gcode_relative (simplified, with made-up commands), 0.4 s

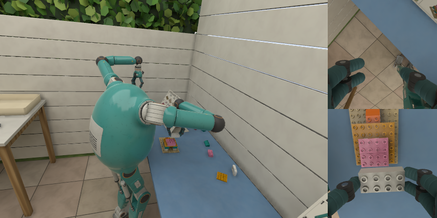R 307 -116 156, 0 0 -100, 88 -48 0, 58, tips 0 -38 145, 12 37 146, -12 37 147. L 341 469 331, -1 0 -100, 30 -95 0, 50, tips 0 34 145, 12 -33 146, -12 -33 146. Base. Camera -455 -823 827, 60 68 -42, 77 -63 9

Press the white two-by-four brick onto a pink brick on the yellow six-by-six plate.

T1 G91 G1 X-8.8 Y13.6 Z-35.9 A0.2 B0.0 C-0.5 S43.0
T2 G91 G1 X0.0 Y0.0 Z0.0 A0.0 B0.0 C0.0 S50.0
